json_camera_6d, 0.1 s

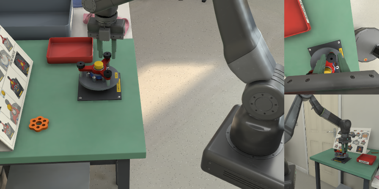R -113 -132 1346, -3 77 64, 100 8 -6, 31. Base. Camera 1705, 3 -77 -64
{"arm": {"position": [-0.113, -0.132, 1.346], "rotation": [0.096, -0.636, 0.766, 0.995, 0.081, -0.057], "gripper": 0.031}, "base": [0.000, 0.000, 0.000]}

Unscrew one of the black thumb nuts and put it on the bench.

{"arm": {"position": [-0.113, -0.132, 1.346], "rotation": [0.566, -0.516, 0.643, 0.824, 0.379, -0.421], "gripper": 0.031}, "base": [0.000, 0.000, 0.000]}
